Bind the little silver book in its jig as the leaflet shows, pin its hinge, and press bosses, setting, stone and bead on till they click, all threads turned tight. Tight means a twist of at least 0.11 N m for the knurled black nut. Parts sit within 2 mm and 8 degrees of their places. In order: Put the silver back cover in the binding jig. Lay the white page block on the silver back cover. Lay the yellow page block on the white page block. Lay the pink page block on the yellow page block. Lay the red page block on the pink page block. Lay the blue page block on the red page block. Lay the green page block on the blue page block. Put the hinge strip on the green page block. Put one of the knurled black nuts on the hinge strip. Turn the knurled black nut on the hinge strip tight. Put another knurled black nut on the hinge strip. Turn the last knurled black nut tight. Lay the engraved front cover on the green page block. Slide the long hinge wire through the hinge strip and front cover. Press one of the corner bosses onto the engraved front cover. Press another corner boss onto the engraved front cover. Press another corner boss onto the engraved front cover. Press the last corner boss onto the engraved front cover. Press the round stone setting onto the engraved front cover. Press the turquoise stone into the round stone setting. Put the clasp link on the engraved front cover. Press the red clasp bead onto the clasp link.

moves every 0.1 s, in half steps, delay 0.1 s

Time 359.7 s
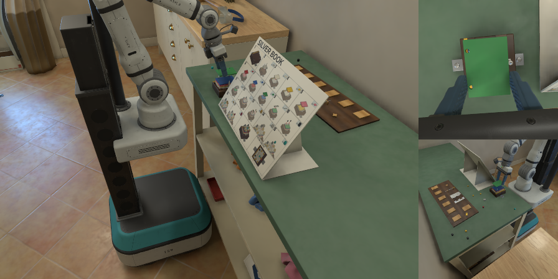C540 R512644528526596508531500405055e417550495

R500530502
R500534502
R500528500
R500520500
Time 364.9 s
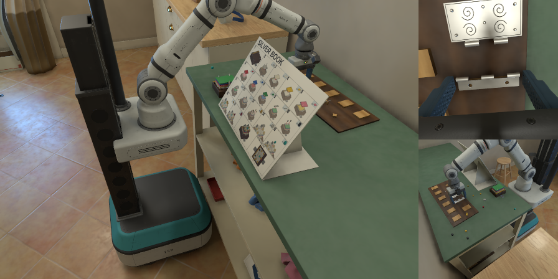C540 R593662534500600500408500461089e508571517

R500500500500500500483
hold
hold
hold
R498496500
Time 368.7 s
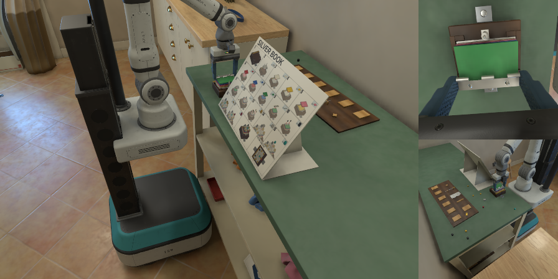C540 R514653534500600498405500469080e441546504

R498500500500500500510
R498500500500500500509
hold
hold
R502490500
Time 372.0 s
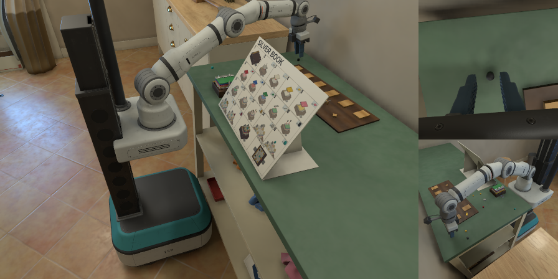C540 R611659603520598506531500405030e520602551

hold
hold
R500480500
R500456500
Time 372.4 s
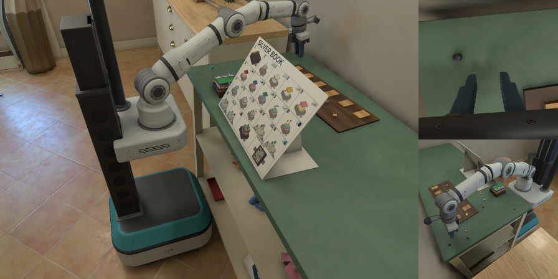C540 R611659603519598506531500405030e520602551

R500428500
R500412500
R500420498e521568515
R496454498e518562511
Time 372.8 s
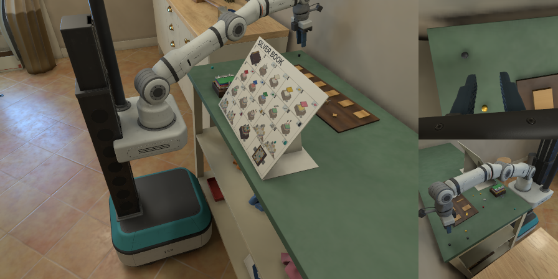C540 R611643603520598507531500405030e522606552

R498486498e508534504
hold
hold
hold
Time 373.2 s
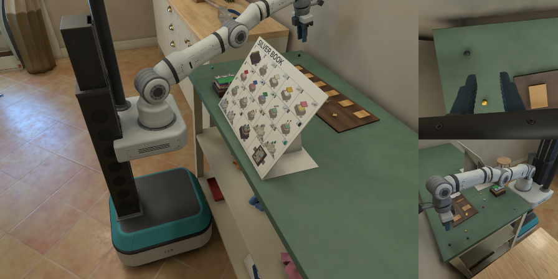C540 R611639603520598507532500405030e524614554

R504514512502500496500e480452495
R505530524504500490500e470428495
R509540536505500486500e474454503
R516550547505500484500
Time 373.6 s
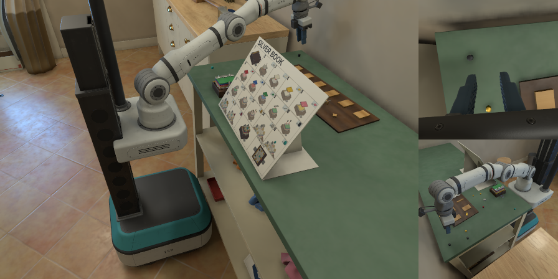C540 R611644606524597508531500405030e521606553

R520554549505500486500
R516550543504500490500
R513538528502500494500
R507528514
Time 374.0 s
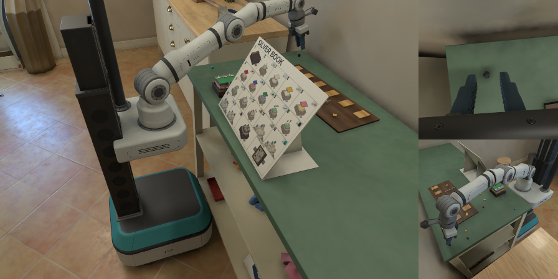C540 R615655615532594511531500405030e520609557

R502514504
hold
R500502500
R500500500
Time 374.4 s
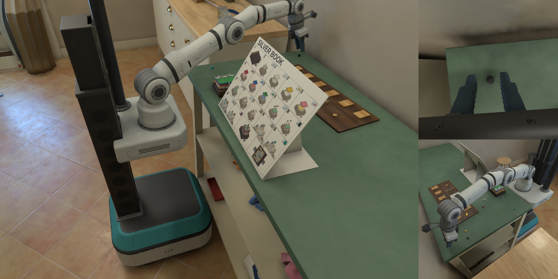C540 R616658616532594511531500405030e521612558

hold
hold
R500512500
R500526498500500498497
R502534498
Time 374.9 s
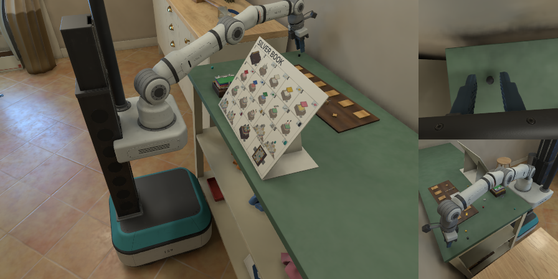C540 R616659616532594511531500405030e521612558

R500528498
R500522500
R500510500
hold
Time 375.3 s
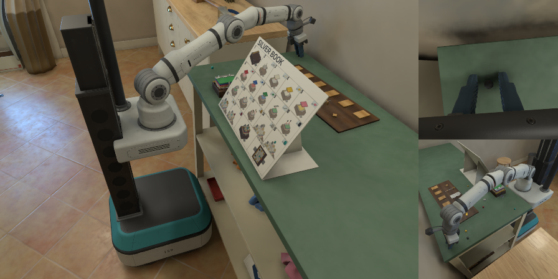C540 R616665616533594511531500405027e520610557

hold
R500498500
R500492498500500500473
R500490498
hold
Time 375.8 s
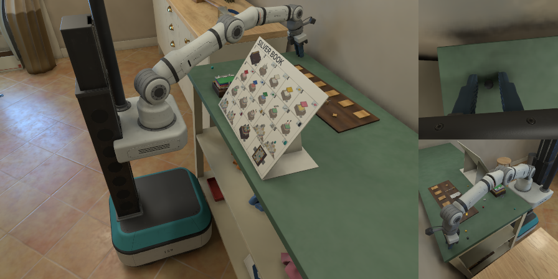C540 R616664616533594511531500405027e520610557

hold
hold
hold
R498496500
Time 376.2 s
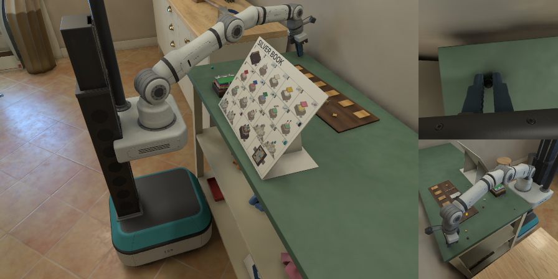C540 R616664616533594511531500405011e520610557

R498480500500498500500
R492460496500494500500
R475444481500480502500
R453434464498462502500
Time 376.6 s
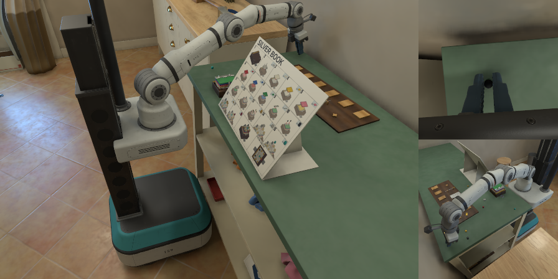C540 R615660616533594511533500406011e520608556

R436428452500450500500
R426432445500442500500
R422438441498440502500
R420442439498438502500
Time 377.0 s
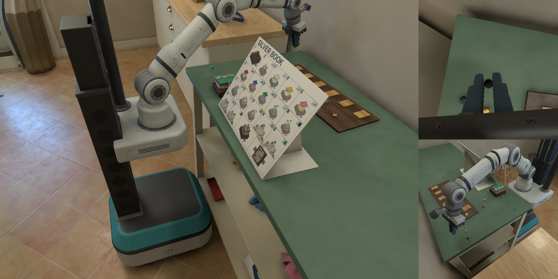C540 R603646606528594522562500422011e509583545

R416450437498434502500
R412458435498432502500
R410470433498432504500
R408484431498430504500
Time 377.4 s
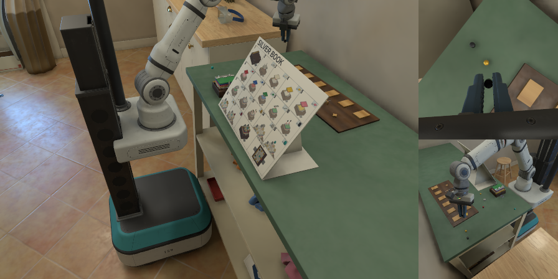C540 R586635593516594531591499459011e496566532

R409500429498430502500
R409512427498430502500
R409522427498430502500
R409526427498432504500
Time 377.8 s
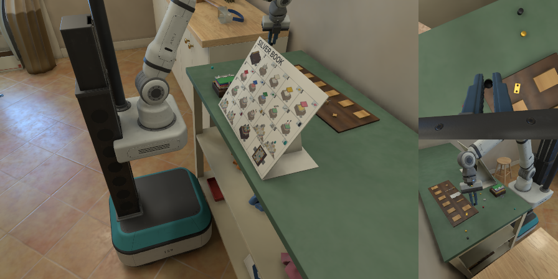C540 R567634578499594534600499508011e485558523

R409524425498432504500
R407520425498430502500
R407514423498430502500
R409510423498430502500
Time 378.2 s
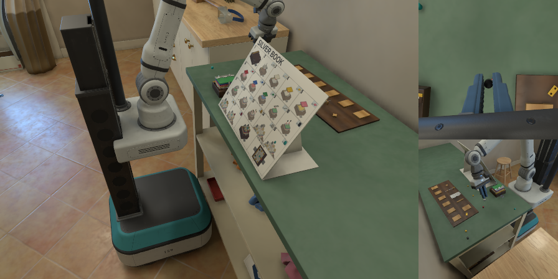C540 R547639563482594529584499555011e476553516

R411506421498430502500
R411506423498430502500
R421510429496438502500
R436516440496448502500
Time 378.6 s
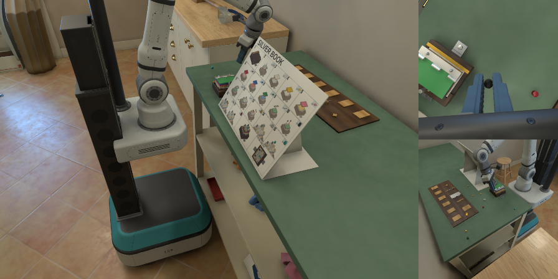C540 R528641546471594517547499588011e464549511

R459520461498466502500
R479518479500482502500
R492512492498492500500
R498506498
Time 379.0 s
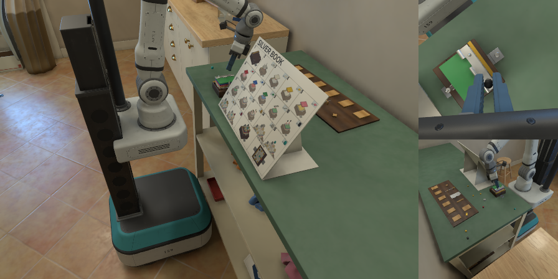C540 R518645538467594508522499598011e459548509

R500502500500500500500
hold
hold
hold
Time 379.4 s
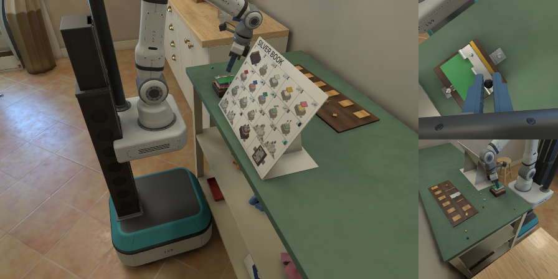C540 R518646537467594507521500598011e459548509

R500508500
R500516502500498500500
R500516502
R500512500
